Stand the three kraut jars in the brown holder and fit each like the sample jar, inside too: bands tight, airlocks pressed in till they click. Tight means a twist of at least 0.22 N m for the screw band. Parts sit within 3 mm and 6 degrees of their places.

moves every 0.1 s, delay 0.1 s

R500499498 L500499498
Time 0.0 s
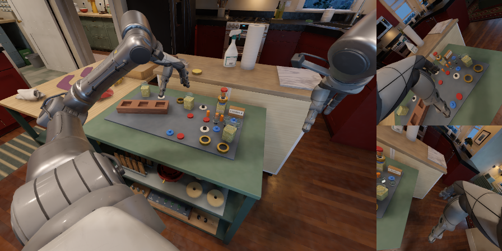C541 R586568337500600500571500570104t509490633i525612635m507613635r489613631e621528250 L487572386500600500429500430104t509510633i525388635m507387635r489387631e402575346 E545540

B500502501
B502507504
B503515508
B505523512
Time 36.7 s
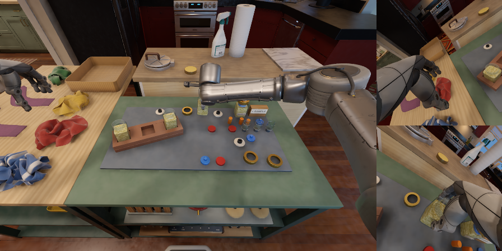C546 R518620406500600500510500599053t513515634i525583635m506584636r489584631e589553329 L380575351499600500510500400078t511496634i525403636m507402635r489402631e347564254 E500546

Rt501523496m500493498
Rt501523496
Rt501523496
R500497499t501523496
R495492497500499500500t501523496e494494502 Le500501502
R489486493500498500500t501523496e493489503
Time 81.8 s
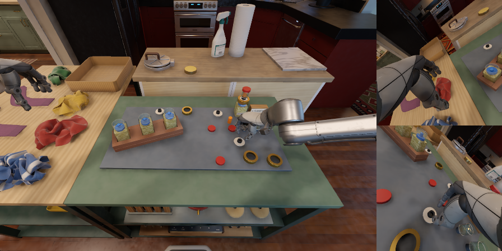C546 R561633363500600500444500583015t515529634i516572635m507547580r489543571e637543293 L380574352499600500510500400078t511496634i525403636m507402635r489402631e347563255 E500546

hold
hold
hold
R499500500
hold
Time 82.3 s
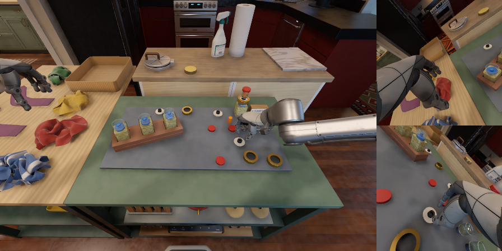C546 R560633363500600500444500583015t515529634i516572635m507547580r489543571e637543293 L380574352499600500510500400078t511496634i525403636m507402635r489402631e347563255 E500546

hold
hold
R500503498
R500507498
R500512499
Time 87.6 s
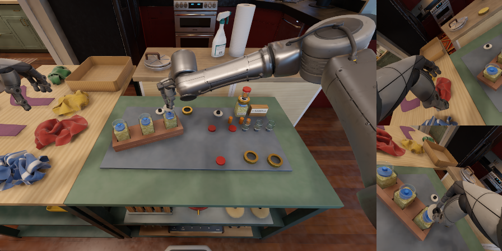C546 R479607383501600498444502583007t516534634i517567635m507548570r489545562e574532331 L380574352500600500510500400078t511496634i525403636m507402635r489402631e348563255 E500546

R500512498
R501510498
R501506499
R501502499
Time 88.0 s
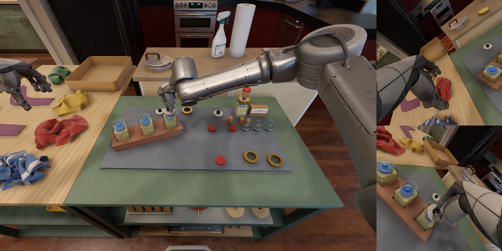C546 R479611383500600499444501583007t516534634i517567635m507548570r489545562e574536332 L380574351500600500510500400078t511496634i525403636m507402635r489402631e348563255 E500546

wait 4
R502500499
hold
hold
hold
Rt500503499i500497499
Rt500499500i500500501
Ri500501500
hold
Rt500499500i500501500
R501499499i500502500
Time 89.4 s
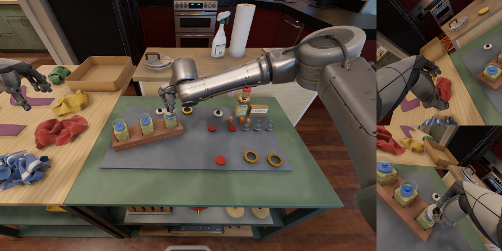C546 R479611383500600499444501583010t516532634i517568635m507548570r489545562e575536332 L380574352500600500510500400078t511496634i525403636m507402635r489402631e348563255 E500546

Rt499494500i500506500m500500501
Rt499492500i500511500m500498504r500499504
Ri499511500m500498505r500499506
Ri499509500m500500507r500499506
Ri500501500m500501506r500499505
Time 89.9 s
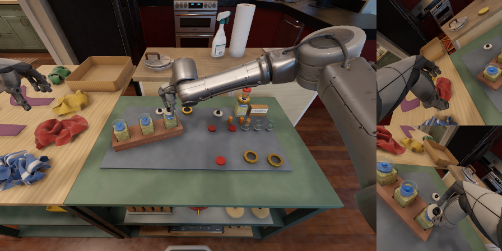C546 R479611383500600499444501583022t514525634i516579635m507546574r490544567e575536332 L380574352500600500510500400078t511496634i525403636m507402635r489402631e348563255 E500546

Ri500497500m499501505
R501495498r500500502
R501488498
R503476500t501504500i500498500m500500501e498482498
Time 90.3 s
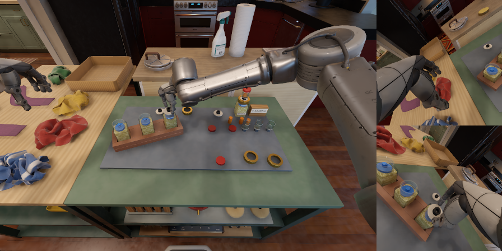C546 R479611383500600499444501583023t514524634i516578635m506547580r490543571e575536332 L380574351500600500510500400078t511496634i525403636m507402635r489402631e348563255 E500546

R506464501t501505500i500496500e499473496
R515462505500502500500i500496500
R530471512500505500500i500496500
R542487519500507500500t500503499m500500499
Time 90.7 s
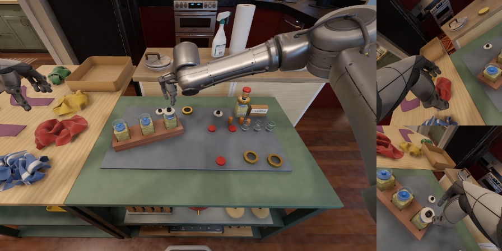C546 R483597385500600500446500584016t515529634i517575635m507547580r490544571e580525329 L380574351500600500510500400078t511496634i525403636m507402635r489402631e348563255 E500546

R547504521500508500500t500507499i500494499m500500497r500500497
R546517520500509500500t500499500i500498500m500500501r500500501e522511496
R543525519500508500500t500501500i500497500m500500501r499500500e519515497
R541528518500507500500t499496501i499501501m500500502r500500502e517519498
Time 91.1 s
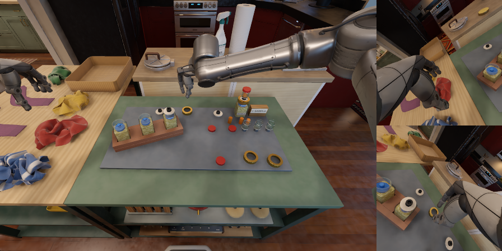C546 R501600394500600499456500590011t515532634i517571635m507547579r490543570e589529326 L380574352499600500510500400078t511496634i525403636m507402635r489402631e347563255 E500546

R541531517500507500500e516521498
R541531517501508500500
R540532517501508500500
R540531517501507500500
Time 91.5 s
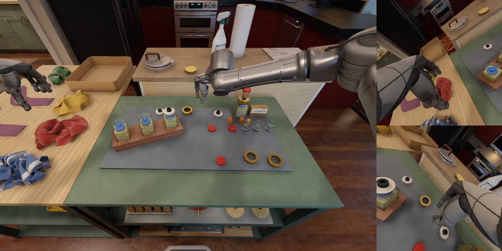C546 R516612401500600499465500594014t515529634i516572636m507547580r490544571e595535326 L380574351500600500510500400078t511496634i525403636m507402635r489402631e347563255 E500546

R540531517501507500500
R539530517501507500500
R536529516501507500500e504519499
R530523513501505500500e502514500
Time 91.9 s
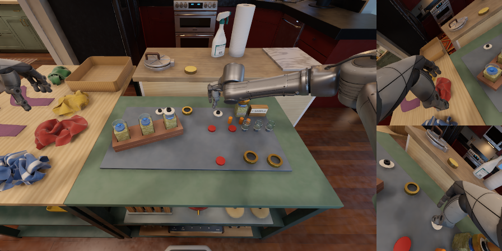C546 R534627409499600500476500597014t515529634i516572636m507547580r490544571e601547324 L380574351500600500510500400078t511496634i525403636m507402635r489402631e347563255 E500546

R521516508501504500500e500511500
R513509504e500509500
Re499507501
hold
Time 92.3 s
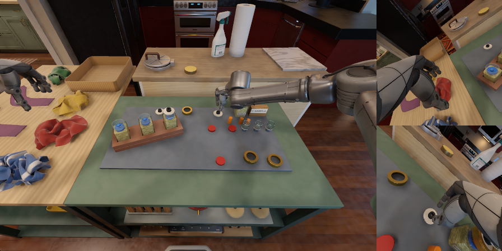C546 R542633413499600500480500598014t515529635i516572636m507547580r490544571e602550324 L380574351500600500510500400078t511496634i525403636m507402635r489402631e347563255 E500546

hold
R501499499
R501501499
R500505499
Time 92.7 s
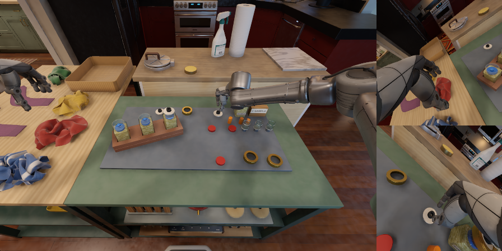C546 R542633413500600501480499598014t515529635i516572636m507547580r490544571e602550324 L380574351500600500510500400078t511496634i525403636m507402635r489402631e347563255 E500546

R500509499499500500500
R500513499
R500514499
R501512499
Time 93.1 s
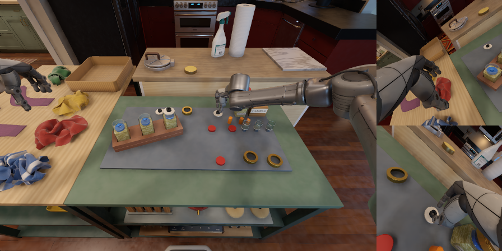C546 R542638413500600499480500598014t515529635i516572636m507547580r490544571e600554324 L380574351500600500510500400078t511496634i525403636m507402635r489402631e347563255 E500546

R501507499t501505500i501494500
R501504499t501504499i501495499
Rt501509498i501491498m500500497r500500497
Rt501509498i501492498
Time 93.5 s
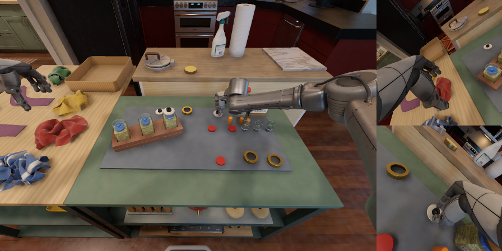C546 R542641413500600500480500598009t516532634i517568636m507547580r490544571e600556324 L380574351500600500510500400078t511496634i525403636m507402635r489402631e347563255 E500546

Rt501507499i501494499m500500496r500500497
Rm500500497r500500497
Rt500506498m500500497r500500497
Rt500506498i500494498m500500497r500500497
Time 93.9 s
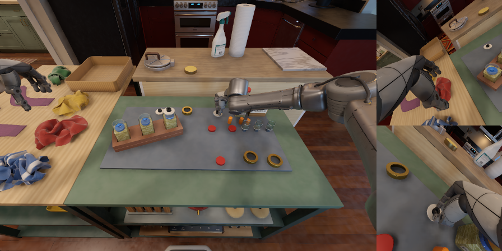C546 R542641413500600500480500598008t516533634i517567636m507547576r490544567e600556324 L380574351500600500510500400078t511496634i525403636m507402635r489402631e347563255 E500546

hold
R500496498t500506499m500500497r500501498
R500491498
R501482499t500504499i500496499
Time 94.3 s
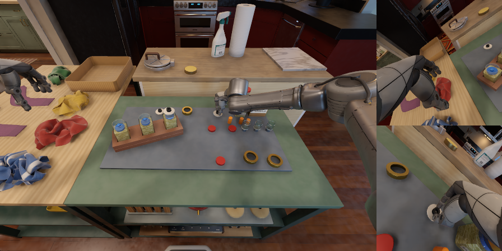C546 R542640413500600500480500598008t516533634i517567635m507547572r490544564e600555324 L380574351500600500510500400078t511496634i525403636m507402635r489402631e347563254 E500546

R501475499m500500501
R501473499t500505499r500500501e500480501
R501478499500500499500t500505499i501496499
R501486499
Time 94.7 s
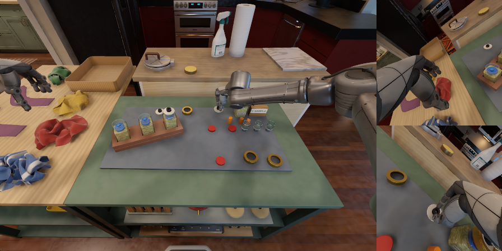C546 R542632413500600500480500598008t516533634i516567635m507547572r490545564e601549324 L380574351500600500510500400078t511496634i525403636m507402635r489402631e347563254 E500546

R501494499
hold
hold
R493495495
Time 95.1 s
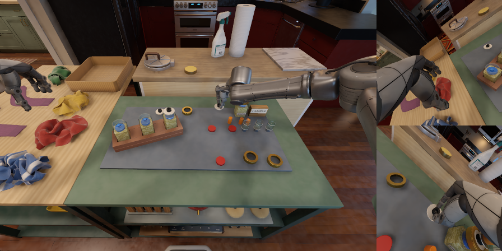C546 R542629413501600500481500598008t516533634i517567636m507547573r490545565e601547324 L380574351500600500510500400078t511496634i525403636m507402635r489402631e347564254 E500546

R485490491
R472484487
R463480483
R456477479e482487507
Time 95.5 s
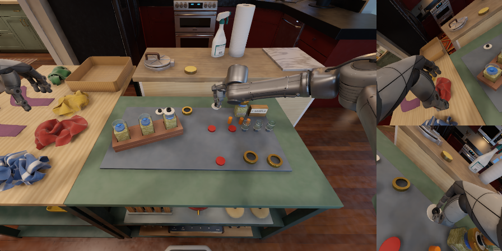C546 R533624409501600500481500598008t516533634i517567636m507547573r490545565e598544325 L380574351499600500510500400078t511496634i525403636m507402635r489402631e347564254 E500546

R454475478e478484508
R454475478t500506499i500495499e476485508
R453474478t500506498i500494498e474486508
R454475478t500507498i501493498m500501499r500501499e472488508
